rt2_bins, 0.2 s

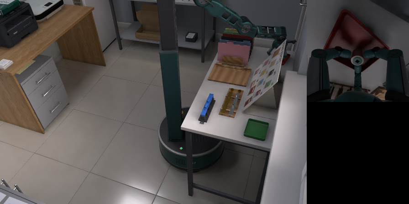R 608 153 777, 0 0 -100, -48 -88 0, 32, tips 0 -26 136, 20 12 136, -20 12 136. Base. Camera -30 -1585 1986, -11 74 -67, 99 5 -11

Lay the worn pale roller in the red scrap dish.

0 128 128 128 128 128 128 173 128 126 128 131 129 128 125 130 128 128 128 128
